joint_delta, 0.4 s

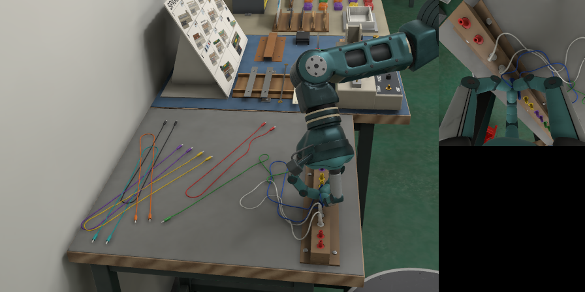R joints -22 0 86 40 -88 84, 321 174 42, 1 1 -100, 43 -90 0, 1, tips 0 -9 136, 9 5 136, -5 3 135. Torso joints 834. Base. Camera 349 978 677, 16 -83 -54, -99 -16 -6

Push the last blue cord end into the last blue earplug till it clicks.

R500501493498501500499t500511491i485491486m512493487
